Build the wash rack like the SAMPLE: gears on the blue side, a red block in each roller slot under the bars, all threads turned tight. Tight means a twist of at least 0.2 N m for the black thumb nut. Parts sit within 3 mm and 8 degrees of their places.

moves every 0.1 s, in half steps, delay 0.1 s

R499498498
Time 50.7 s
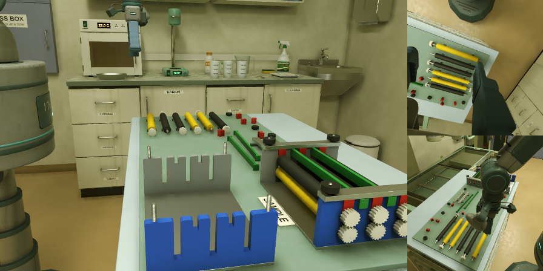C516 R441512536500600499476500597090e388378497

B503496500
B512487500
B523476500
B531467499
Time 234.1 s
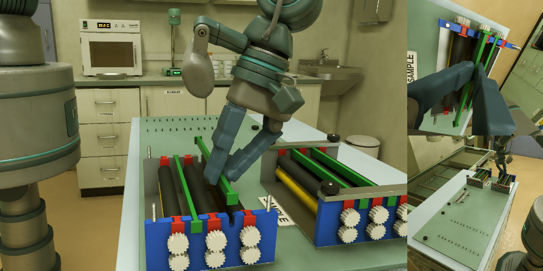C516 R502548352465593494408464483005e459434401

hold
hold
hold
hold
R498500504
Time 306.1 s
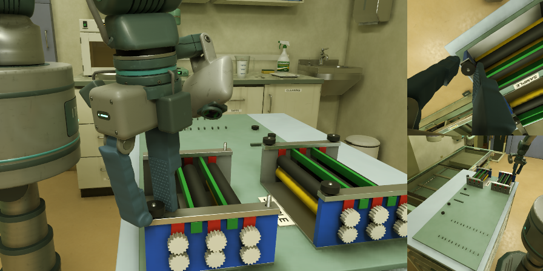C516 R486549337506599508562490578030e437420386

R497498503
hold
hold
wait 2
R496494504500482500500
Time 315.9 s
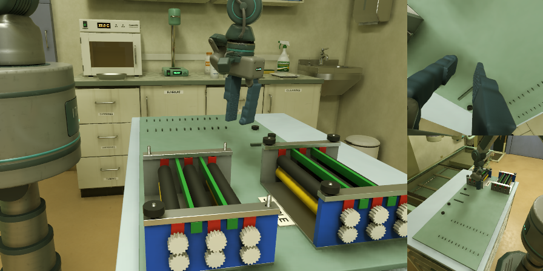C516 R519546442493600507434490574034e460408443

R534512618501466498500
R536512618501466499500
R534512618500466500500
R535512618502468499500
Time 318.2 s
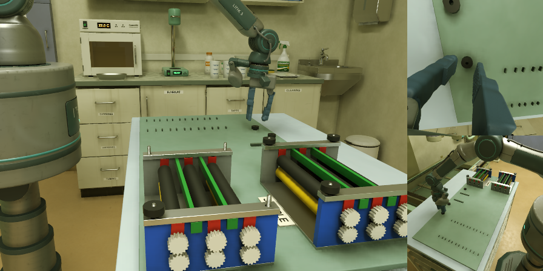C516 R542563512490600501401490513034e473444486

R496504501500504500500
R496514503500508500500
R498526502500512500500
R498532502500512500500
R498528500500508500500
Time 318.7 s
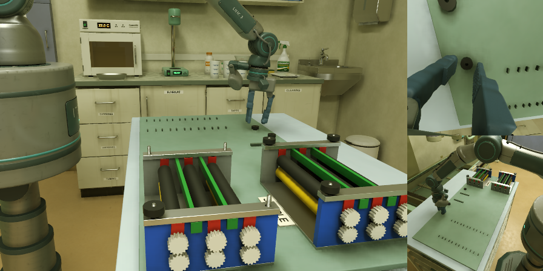C516 R542566513490600502402490518034e474446487

R498520499
R499508498
R501502498
hold
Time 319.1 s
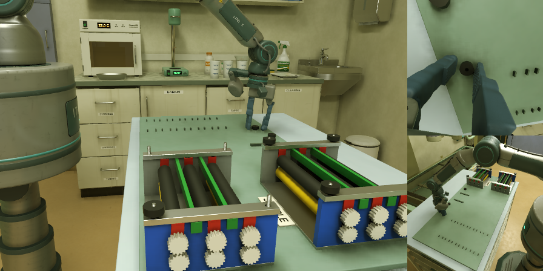C516 R542571513490599502403490522034e475450487

hold
R498498499500500500466
hold
hold
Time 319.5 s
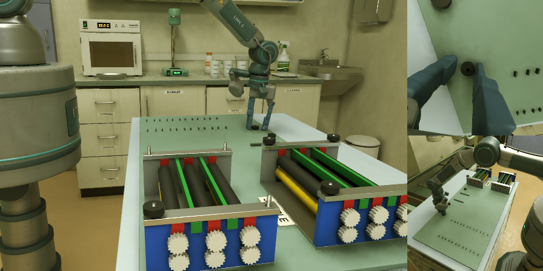C516 R542571513490599502403490522034e475451487

hold
hold
hold
hold
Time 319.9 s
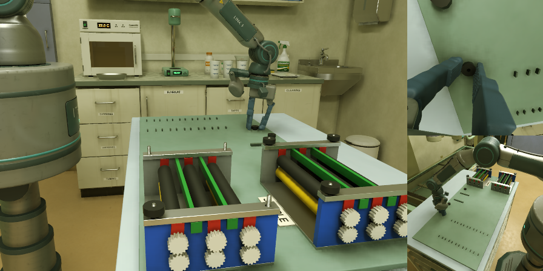C516 R542571513490599502403490522025e475451487

hold
hold
R498484499
R496470493
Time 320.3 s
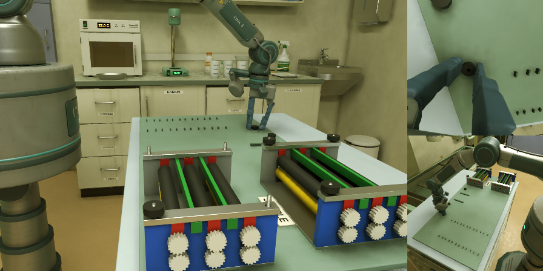C516 R542571513490599502403490522025e475451487

R494450473500498500500
R489442447500494500500
R485446415500488500500
R482458389500484502500
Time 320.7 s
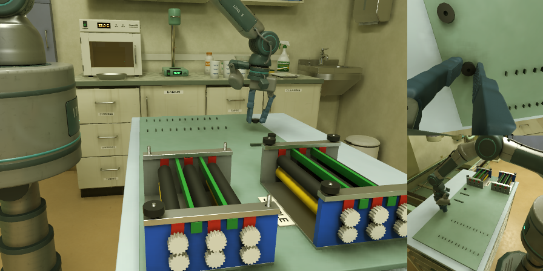C516 R541561505491600502402490518025e473437481

R480468377500482502500
R479472374498482500500
R478474374498482500500
R478474376498482500500
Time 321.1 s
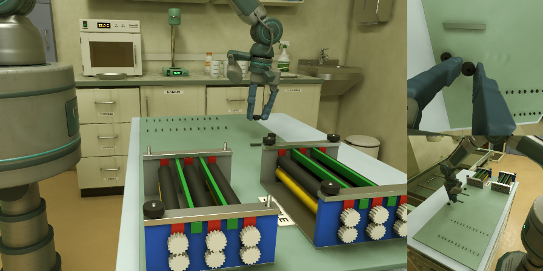C516 R537556483490599501401490507025e472429470

R479476377498482500500
R479474377498482500500
R479474376498482502500
R477474378498482502500
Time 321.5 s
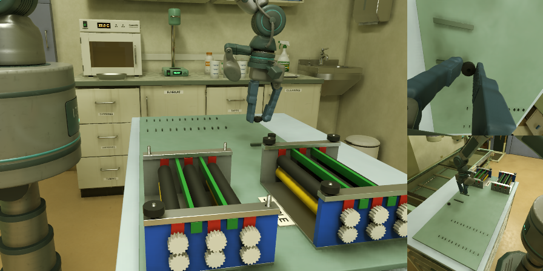C516 R533551456490600500401490493025e469421456

R477476377498482500500
R479474378498480500500
R477474379498482500500
R480474380498482500500
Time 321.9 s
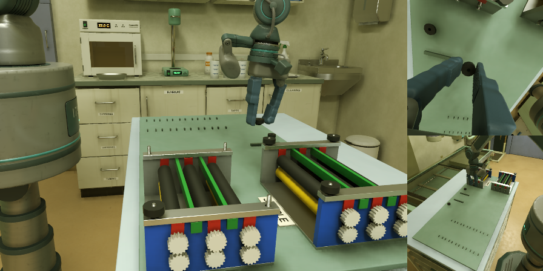C516 R528545426490599499403490478025e465415438

R480472378498482500500
R478474378498482502500
R476474378498482501500
R477474379498482499500
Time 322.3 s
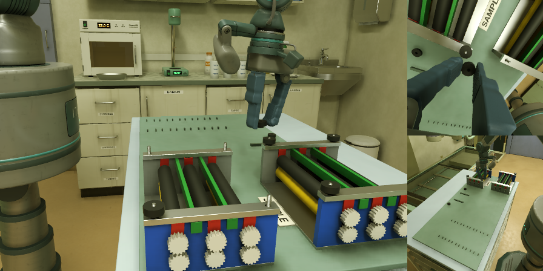C516 R524541403490599497406490467025e461414428

R479474379498482499500
R479474379498482499500
R478474379497482501500
R477474380497482501500
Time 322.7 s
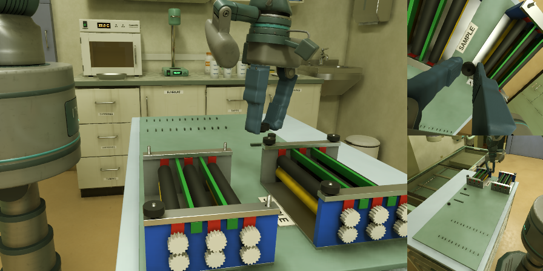C516 R520536377490599496412490454025e457416415

R477480379498482499500
R479490382498482499500
R483516402498484499500
R486540432497488501500
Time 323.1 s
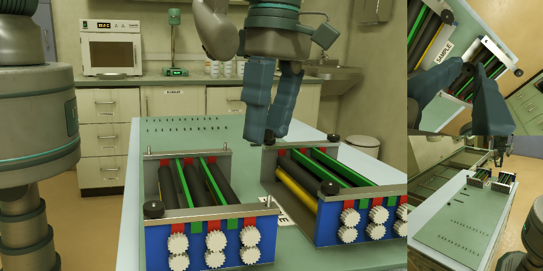C516 R515533348491599495420490441025e453424400

R492544466
R498530489497498498500
R497514500498498499500
R496502502
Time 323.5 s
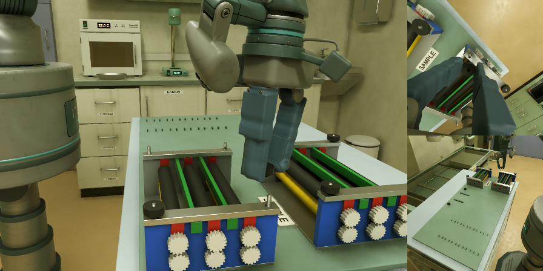C516 R514541341492599493422489438025e454430397

hold
hold
hold
hold
R497496505
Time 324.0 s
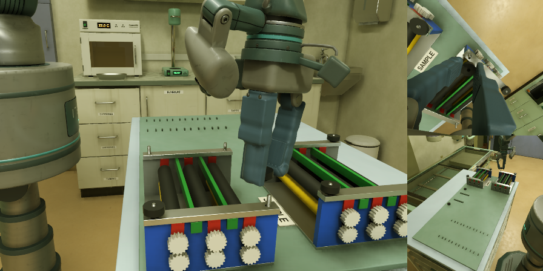C516 R514541341491599493423489438025e454430397

hold
R497496505
hold
hold
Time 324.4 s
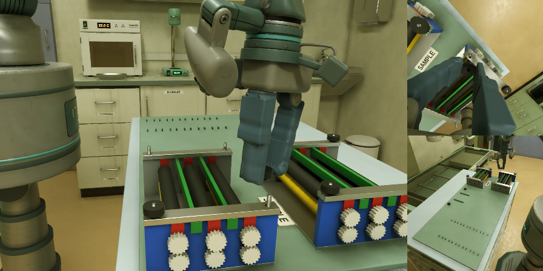C516 R514541341491599493423489438025e454430397

hold
R499498502
R500502500
R501504498
R501504496
R502502494497500500500
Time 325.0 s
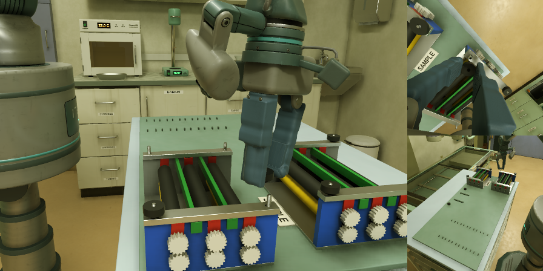C516 R515542341491599493423489438025e454431397

R503502492
R503504495
R501504496
R501502496
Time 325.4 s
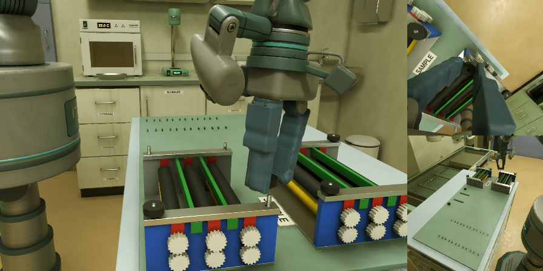C516 R516544339491599492423488438025e455434396

R500504497
R499504502
R498506503
R498506503
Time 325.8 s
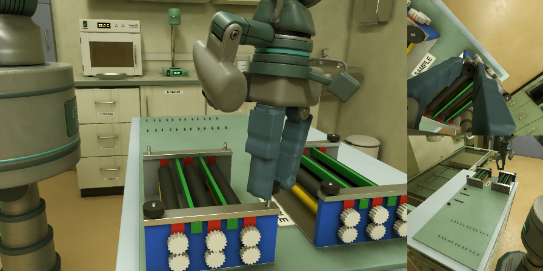C516 R516545338491599492423488438025e456435396

R497508500
R497510500
R497510500
R496506502
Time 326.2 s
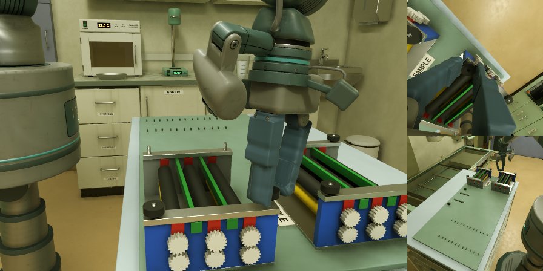C516 R516547338491599492423488438025e456437395

R496504502
R498502503
R496496502
hold
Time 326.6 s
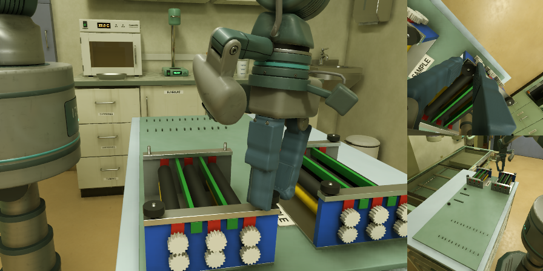C516 R516548338491599492423488438025e456437395

hold
hold
hold
hold
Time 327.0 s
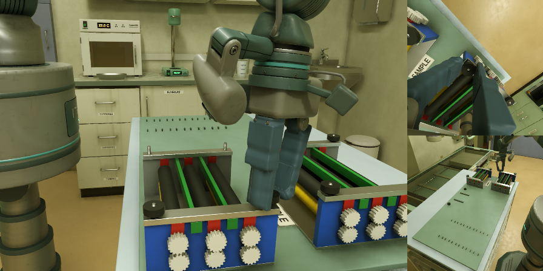C516 R516548338491599492423488438025e456437395

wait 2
R495496507500532500500
R495496511500566500500
R496496514500590500500
R498496516502606501500
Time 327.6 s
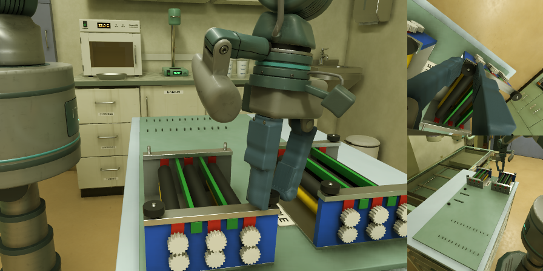C516 R516548339489599495407488465025e457439395

R501496516502614498500
R504496516502616498500
R507496515502616500500
R508496512502614499500
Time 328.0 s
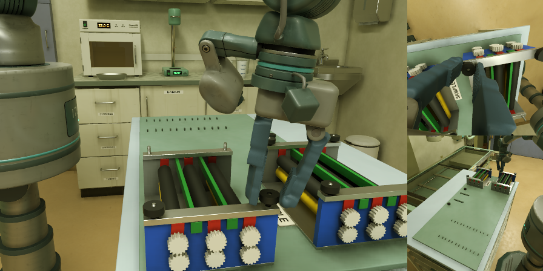C516 R516548342489599504408488536025e457442393

R512496509502614499500
R513496506501616498500
R514496503501616498500
R515496500501616498500
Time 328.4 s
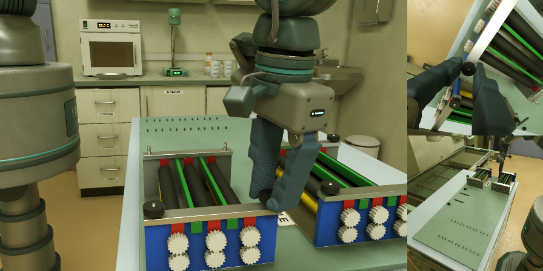C516 R518548344496599511467488594025e455442392

R514496497502616498500
R513496494502614498500
R512496491501614497500
R509496489501616497500
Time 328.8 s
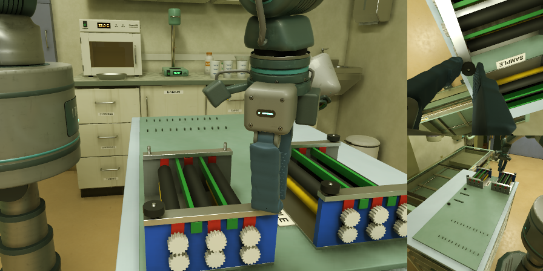C516 R521548343506599511549488586025e454439391

R505496486500616497500
R502496485501616498500
R499496485501616498500
R496496485498614498500
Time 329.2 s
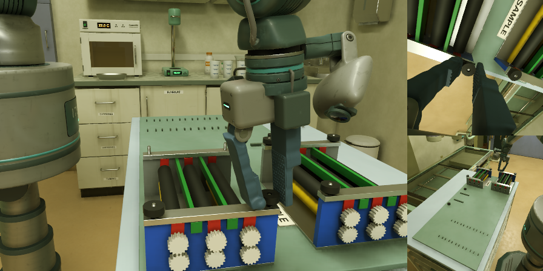C516 R523548341512599503597488519025e453435392

R493496487498614498500
R490496488499616498500
R488496491499616498500
R486496494499616499500
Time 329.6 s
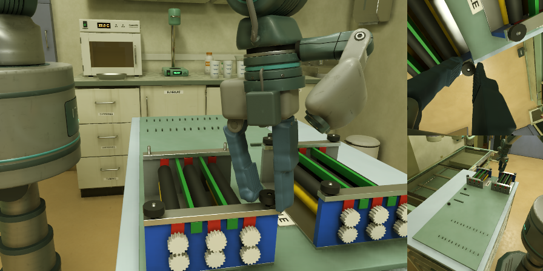C516 R522548338510599493578488439025e453432394

R485498497501616498500
R483498499501614498500
R485498503500600500500
R488498504500578500510
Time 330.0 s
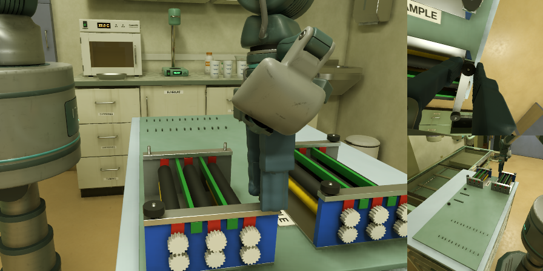C516 R519548337501599488505488401025e455433396

R493496503500546500505
hold
hold
R497498503
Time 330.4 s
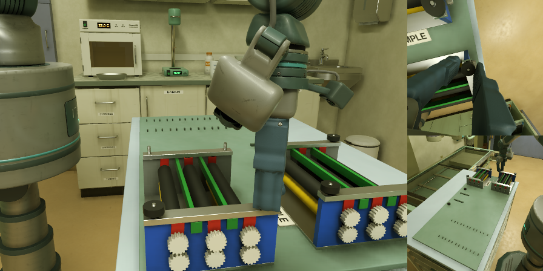C516 R518548337496599488468487406030e456435396

hold
hold
hold
R502494499502470499500
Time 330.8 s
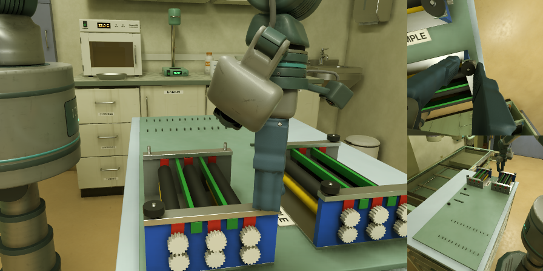C516 R518548337496599488469487406030e456435396

R507492497504436498500
R512490498502408499500
R512490502500392500500
R514490506500384500500
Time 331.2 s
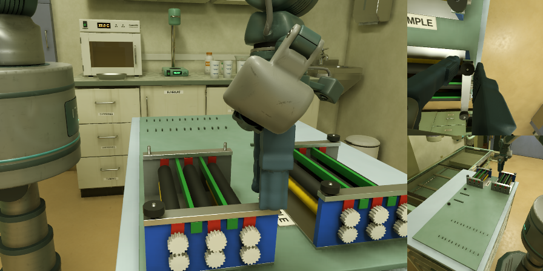C516 R520548337501599489509489401030e455434395

R512492509500382500500
R510496512498382499500
R506496515498384499500
R503496516500384500500
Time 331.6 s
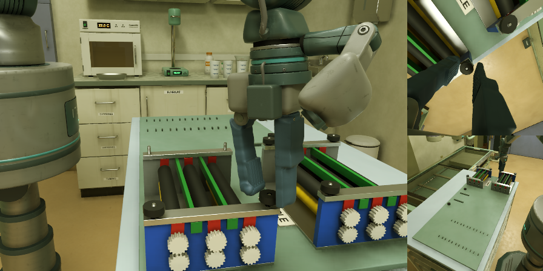C516 R523547338508599494581490442030e454433394

R500496518500382500500
R496498517500382500500
R492498516500384500500
R489498516500384500500
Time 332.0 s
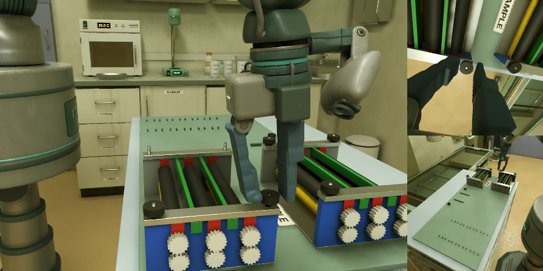C516 R523547342509599503593490535030e453435393

R486496513500384500500
R483496513500382500500
R481496509500382500500
R482496505500384500500
